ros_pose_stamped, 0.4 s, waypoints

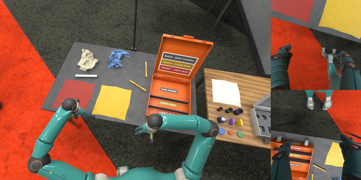R 368 -52 260, 0 0 -100, 0 100 0, 126, tips 0 -75 146, 12 74 147, -12 74 147. L 496 376 187, 0 0 -100, 0 -100 0, 126, tips 0 75 145, 12 -74 147, -12 -74 147. Base. Camera 208 77 1124, 46 -7 -89, -6 -100 5
right_pose: {position: {x: 0.3677, y: -0.0521, z: 0.2597}, orientation: {x: 0.000, y: 1.000, z: 0.000, w: 0.000}}
right_gripper: {position: 0.1261}
right_thumb: {thumb_x: 0.0000, thumb_y: -0.0749, thumb_z: 0.1456}
right_index: {index_x: 0.0115, index_y: 0.0736, index_z: 0.1467}
right_middle: {middle_x: -0.0115, middle_y: 0.0736, middle_z: 0.1467}
left_pose: {position: {x: 0.4956, y: 0.3756, z: 0.1868}, orientation: {x: 1.000, y: 0.001, z: 0.000, w: 0.000}}
left_gripper: {position: 0.1261}
left_thumb: {thumb_x: 0.0000, thumb_y: 0.0751, thumb_z: 0.1454}
left_index: {index_x: 0.0115, index_y: -0.0741, index_z: 0.1465}
left_middle: {middle_x: -0.0115, middle_y: -0.0741, middle_z: 0.1465}
base: {forward: 0.0000, left: 0.0000, turn_left: 0.000}

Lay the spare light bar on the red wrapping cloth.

right_pose: {position: {x: 0.3682, y: -0.0525, z: 0.2596}, orientation: {x: 0.001, y: 1.000, z: 0.000, w: 0.000}}
left_pose: {position: {x: 0.4960, y: 0.3752, z: 0.1866}, orientation: {x: 1.000, y: 0.001, z: 0.000, w: 0.000}}
base: {forward: 0.0265, left: 0.0723, turn_left: -0.027}
